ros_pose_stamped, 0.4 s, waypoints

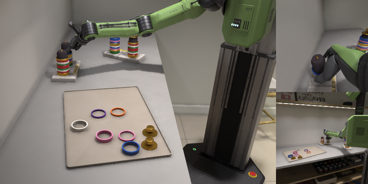R 398 -758 899, 34 -54 -77, -85 -52 0, 46, tips 15 5 124, 15 88 126, 6 43 74, -10 40 66. Base. Camera 1401 349 1450, -74 -49 -47, -57 82 5
pose: {position: {x: 0.3983, y: -0.7581, z: 0.8988}, orientation: {x: 0.821, y: -0.459, z: 0.297, w: 0.164}}
gripper: {position: 0.0455}
thumb: {thumb_x: 0.0154, thumb_y: 0.0051, thumb_z: 0.1243}
index: {index_x: 0.0149, index_y: 0.0878, index_z: 0.1256}
middle: {middle_x: 0.0061, middle_y: 0.0434, middle_z: 0.0740}
ring: {ring_x: -0.0099, ring_y: 0.0401, ring_z: 0.0659}
base: {forward: 0.0000, left: 0.0000, turn_left: 0.000}

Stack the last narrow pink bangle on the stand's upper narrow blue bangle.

pose: {position: {x: 0.3825, y: -0.7224, z: 0.9307}, orientation: {x: 0.794, y: -0.511, z: 0.268, w: 0.189}}
gripper: {position: 0.0433}
thumb: {thumb_x: 0.0148, thumb_y: 0.0061, thumb_z: 0.1243}
index: {index_x: 0.0150, index_y: 0.0874, index_z: 0.1256}
middle: {middle_x: 0.0061, middle_y: 0.0434, middle_z: 0.0746}
ring: {ring_x: -0.0099, ring_y: 0.0402, ring_z: 0.0665}
